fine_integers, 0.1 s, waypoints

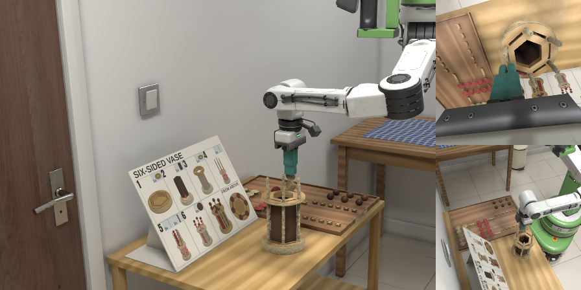R 631 270 220, 0 0 -100, 14 99 0, 3. Base. Camera 29 1780 774, 47 -84 -28, -88 -48 -3
63134,27040,21955,2259,31325,-25,252,0,0,0

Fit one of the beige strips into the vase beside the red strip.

63151,27030,19176,2167,31340,-85,317,2,29,2
